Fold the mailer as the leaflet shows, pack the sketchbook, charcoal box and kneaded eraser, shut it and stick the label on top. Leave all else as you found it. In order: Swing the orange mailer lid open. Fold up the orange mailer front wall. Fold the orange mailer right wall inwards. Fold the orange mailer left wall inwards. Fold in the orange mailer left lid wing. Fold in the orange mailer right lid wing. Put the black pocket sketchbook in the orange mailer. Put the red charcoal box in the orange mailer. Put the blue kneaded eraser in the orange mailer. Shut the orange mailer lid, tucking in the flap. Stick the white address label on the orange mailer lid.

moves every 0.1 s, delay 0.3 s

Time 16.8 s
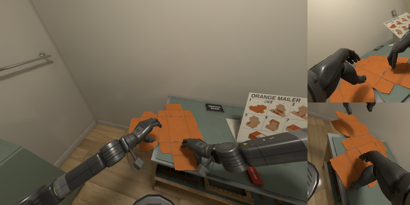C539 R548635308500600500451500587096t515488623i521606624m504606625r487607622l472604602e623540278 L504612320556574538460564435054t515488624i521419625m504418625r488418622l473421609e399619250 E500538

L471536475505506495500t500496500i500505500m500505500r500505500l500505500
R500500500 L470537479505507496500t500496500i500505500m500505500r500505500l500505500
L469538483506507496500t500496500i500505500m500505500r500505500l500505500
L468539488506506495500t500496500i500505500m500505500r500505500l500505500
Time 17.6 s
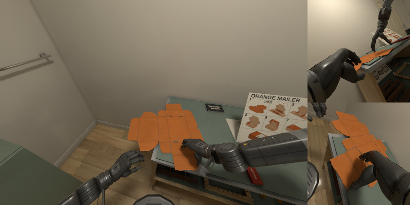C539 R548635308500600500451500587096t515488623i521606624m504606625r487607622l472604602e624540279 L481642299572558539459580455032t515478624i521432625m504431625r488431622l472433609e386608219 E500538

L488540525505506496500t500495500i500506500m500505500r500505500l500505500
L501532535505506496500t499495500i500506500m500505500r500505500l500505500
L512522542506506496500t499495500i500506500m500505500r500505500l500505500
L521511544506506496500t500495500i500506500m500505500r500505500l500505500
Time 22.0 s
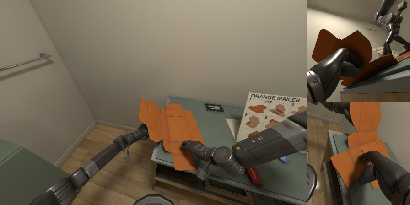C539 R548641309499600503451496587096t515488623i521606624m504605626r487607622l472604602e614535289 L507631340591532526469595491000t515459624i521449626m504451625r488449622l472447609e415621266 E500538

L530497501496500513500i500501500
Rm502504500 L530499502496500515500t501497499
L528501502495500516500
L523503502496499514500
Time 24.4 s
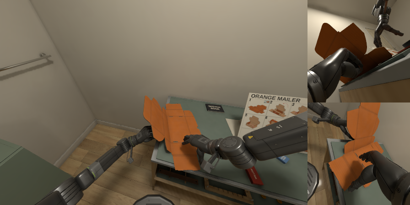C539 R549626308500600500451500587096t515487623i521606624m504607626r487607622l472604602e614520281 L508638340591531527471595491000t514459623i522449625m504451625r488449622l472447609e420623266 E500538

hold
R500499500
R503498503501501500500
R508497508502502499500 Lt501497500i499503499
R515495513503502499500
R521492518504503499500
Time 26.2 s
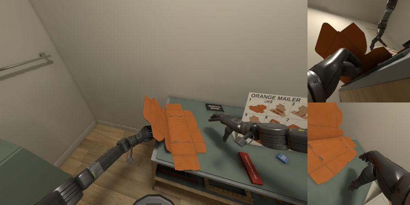C539 R589615335495596527469472591096t515488623i521606624m504607626r487607622l472604602e634531246 L508638340591531527470595491000t514459624i521449626m504451625r488449622l472447609e419623266 E500538

R499508518510495507500
R491508520510494507500e498548504
R484507521510493506500e495543510
R478504522511492505500e493538515
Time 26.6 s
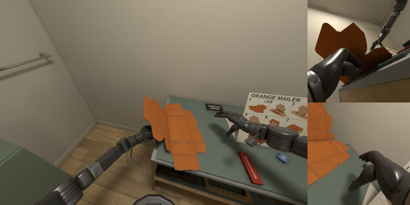C539 R597616343481588543471453584096t515488623i521606624m504607626r487607622l472604602e638555237 L508638340591531527470595491000t514459624i521449626m504451625r488449622l472447609e419623266 E500538

R475503521510491504500e492532518
R474500520510491504500e491528519
R473498518509492503500e490524519
R474498515508493502500e490520518
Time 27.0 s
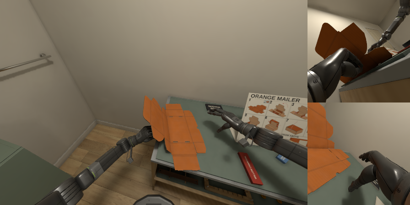C539 R590619352470580552467440573096t515488623i521606624m504607626r487607622l472604602e636569241 L508638340591531527470595491000t514459624i521449626m504451625r488449622l472447609e419623266 E500538

R478497513507494502500e492514516
R482497510505495501500
R487496506504497501500
R492497503
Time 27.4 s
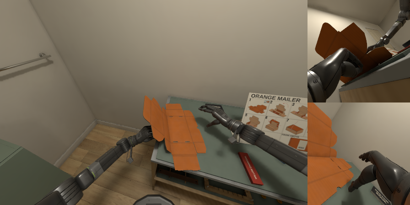C539 R579619360459571557461430560096t515488623i521606624m504607626r487607622l472604602e632579249 L508638340591531527470595491000t514459624i521449626m504451625r488449622l472447609e419623266 E500538

hold
hold
hold
R499499499500499500500 Le507503496
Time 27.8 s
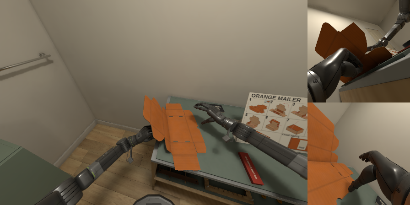C540 R573618363455567559460426553096t515488623i521606624m504607626r487607622l472604602e630582253 L508638340591531527471595491000t514459624i521449626m504451625r488449622l472447609e419623266 E500538

L500499500e513508491
Le517510489
Le518511488
Le520510488
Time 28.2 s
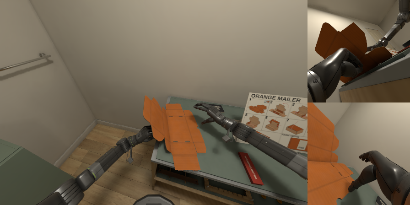C539 R573618363454567559460426553096t515488623i521606624m504607626r487607622l472604602e630582254 L508638340591531527471595491000t514459624i521449626m504451625r488449622l472447609e422625264 E500538

Le521509489
R501501501t500507502i500497501m500496500r500497500l500498501 L498499496500499501500e516508485
R507512503t500512502i500492501m500491500r500491500l500494503 L494500483498493505500e495508467
R512523504500500499500t500514501i500489501m500489500r500488500l500492504 L490500470496487508500
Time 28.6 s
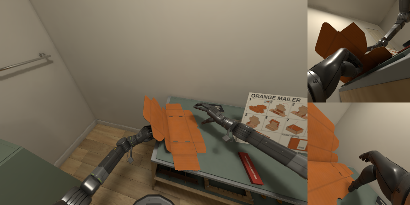C539 R573618363454567559460426553096t515488623i521606624m504607626r487607622l472604602e630582254 L508638340591531527470595491000t514459624i521449626m504451625r488449622l472447609e428628260 E500538

R515528504i500488500m500489500r500488500 L489499462495485509500
R514526504i500489500m500489500r500488500l501495502 L492496461495485509500
R509515503i500489500m500488500r500488500l501493503 L495493462495485509500
Rt499502498i500490500m500488500r500490500l500488503 L498490465495486509500
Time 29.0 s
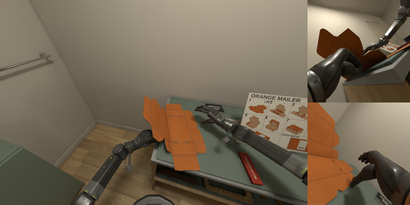C539 R578627365455567559459426553077t515502626i521593626m504595626r488594622l472597606e628586255 L505639330582542539463591481000t514459624i521449626m504451625r488449622l472447609e424632240 E500538

Rt499508500i500496500m500495500r500495500 L502488471496488507500
Rt500502500r500497500l500494500 L505487478497490506500
Rt501511499i500494499m500497499l500497499 L508486482498490505500
Rt500502500i500498500m500498500 L510483485498489505500
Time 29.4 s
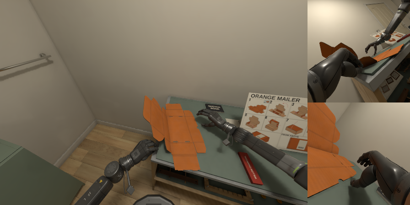C539 R580631366455567559459426553060t515507624i521581626m504581626r488581622l472584610e627588257 L504636315566555551456583466000t514459624i521449626m504451625r488449622l472447609e411627225 E500538

Rt500504500m500498500 L512484487496489506500
L516484489495488508500e508501536
L524481492495486509500e533516528
L529478498495485510500
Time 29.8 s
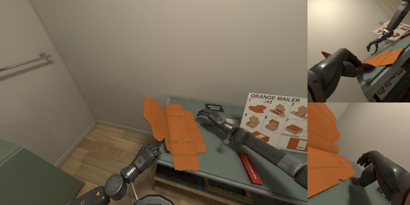C539 R581631366455567559459426553052t515513624i521579625m504580625r488580622l472581609e627588257 L508630308553562558456578456000t514459624i521449626m504451625r488449622l472447609e399620240 E500538

L531478504494485510500
L531480510494485510500
L529484516495485510500
L526487522495485510500e573502518
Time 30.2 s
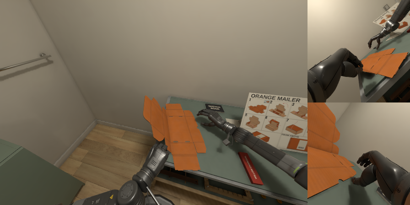C539 R580631366455567559459426553051t515514624i521579626m504579625r488580622l472581609e627588257 L519621307531573561457568441000t514459624i521449626m504451625r488449622l472447609e419629251 E500538

L522491527495484510500e563493526
L517497531495485510500e549484535
L508503534495485509500e533479539
L499508535495485509500e522477539
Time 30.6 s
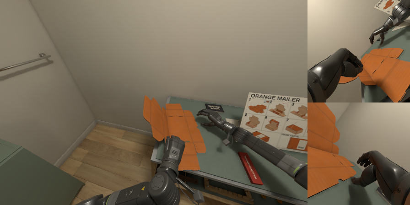C539 R580631366455567559459426553051t515514624i521579626m504579625r488580622l472581609e626588257 L530616316505580559462557427000t514459624i521449626m504451625r488449622l472447609e450630259 E500538

L491512532495485509500e514477535
L486514529495485509500e509478531
L483515526495485509500e506478528
L481515522495487508500e502481524
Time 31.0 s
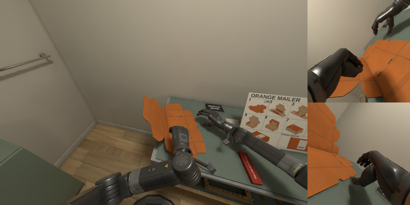C539 R580631366455567559459426553051t515514624i521579626m504579625r488580622l472581609e626588256 L531619328483584552472547416000t514459624i521449626m504451625r488449622l472447609e459623272 E500538

L481513512497493505500e492488517
L482511503e484493512
L484508499e483497507
L485508499e487503499
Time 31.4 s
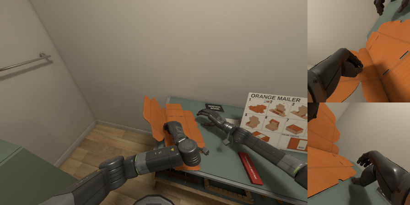C540 R580631366455567559459426553051t515514624i521579626m504579625r488580622l472581609e626588256 L522627338462583541484537409000t514459624i521449626m504451625r488449622l472447609e459614285 E500538

L486508499
L488506499
L493503500t501496498
Lt502482492i499511496m501504498
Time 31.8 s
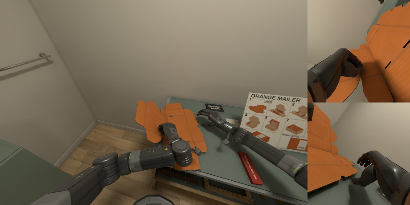C539 R580631366455567559459426553051t515514624i521579626m504579625r488580622l472581609e627588256 L516631338462583540484537409000t514459624i521449626m504451625r488449622l472447609e452614286 E500538

Lt505469483i498519491m501508495
Lt506466480i497521489m501509494
Lt506468481
R497501499 Lt506472484i498519491m501507496r500499500l500499500
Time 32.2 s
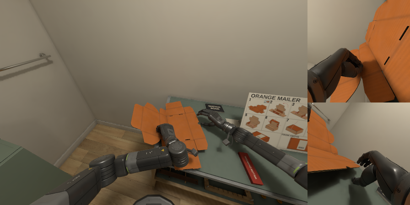C539 R580631366455567559459426553051t515514624i521579626m504579625r488580622l472581609e626588256 L514632339462583541484537409000t514455622i522449626m504451625r488449622l472447609e451615286 E500538

R490506499 Lt503493495i499502498m499493500r499489502l498488503
R484509499 Lt500524503i501476502m499472502r499471502l497474503
R483506500 Lt501539504i503462501m499466503r500469500l500472500
R485502499 L501497499t500542503i501468501m500470501l502477497
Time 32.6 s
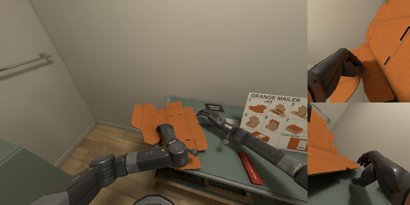C539 R579632366455567559459426553051t515514624i521579626m504579625r488580622l472581609e626589257 L514632339462583541484537409000t514453621i521448626m505449625r487446622l471444610e451615286 E500538

R485501499 L508493499i499482498m500484498r501489498e509492508
R487500499 L514490499499500499500r500493499l502492498e513486514
R493499500 L517493499496500496500t500503499m500498499l501495498e512486513
L516499499492501492500t501500500i499500499e509489510
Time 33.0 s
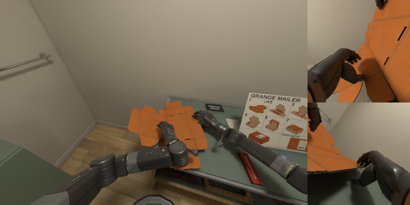C539 R572634366455567559459426553051t515514624i521579626m504579625r488580622l472581609e624592257 L516631338462583541484537409066t514493625i523412627m504412626r487415622l472413610e452614287 E500538

L516503498489502490500e506490508
L516504498488502489500e505491507
L517504498488501489500l499497499e505492506
R499499499 L516505498488501489500e505493506
